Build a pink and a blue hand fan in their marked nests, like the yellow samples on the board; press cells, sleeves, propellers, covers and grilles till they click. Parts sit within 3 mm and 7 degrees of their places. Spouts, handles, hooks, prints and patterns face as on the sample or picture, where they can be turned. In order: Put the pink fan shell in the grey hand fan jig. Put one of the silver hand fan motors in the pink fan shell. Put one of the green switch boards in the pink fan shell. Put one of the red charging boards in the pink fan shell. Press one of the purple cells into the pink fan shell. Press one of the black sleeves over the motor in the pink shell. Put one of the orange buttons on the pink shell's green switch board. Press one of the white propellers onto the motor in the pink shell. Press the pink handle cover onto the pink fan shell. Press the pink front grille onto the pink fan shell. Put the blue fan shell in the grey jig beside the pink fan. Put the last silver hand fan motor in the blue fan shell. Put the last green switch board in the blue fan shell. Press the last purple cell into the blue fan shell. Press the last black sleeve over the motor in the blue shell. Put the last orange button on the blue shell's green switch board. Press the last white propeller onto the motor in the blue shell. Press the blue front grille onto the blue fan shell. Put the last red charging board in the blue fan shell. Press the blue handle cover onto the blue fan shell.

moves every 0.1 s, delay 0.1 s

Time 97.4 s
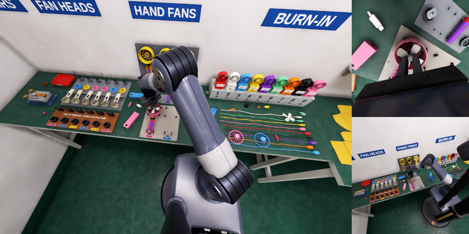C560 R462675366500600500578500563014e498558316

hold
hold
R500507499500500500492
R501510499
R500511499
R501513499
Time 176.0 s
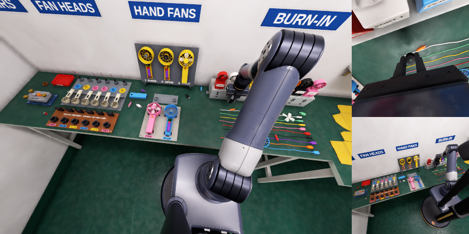C560 R579667372501600500599499487025e558546316

R440500492
R440499493
R442499493
R442499493
R442499493
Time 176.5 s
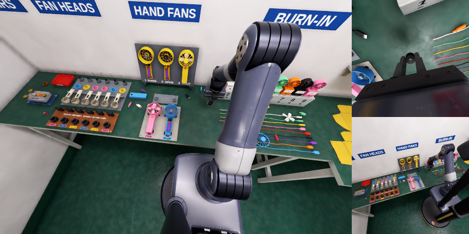C560 R546667368501600500599499488025e542543314

R441500493
R441499494
R442499493
R442500493
R445501494
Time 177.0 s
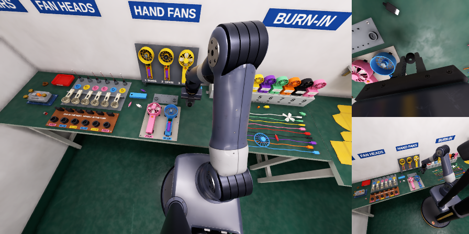C560 R510667364500600500599500488025e525543313

R449502494
R459506495
R471511496
R485514498
R495513498
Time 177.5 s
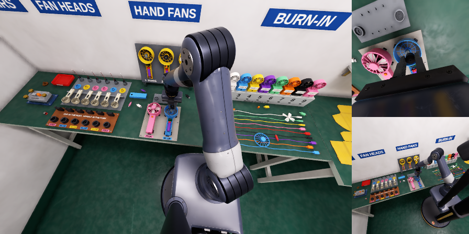C560 R491670362500600500599500488025e514547314

R500508499
hold
hold
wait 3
R502499499
hold
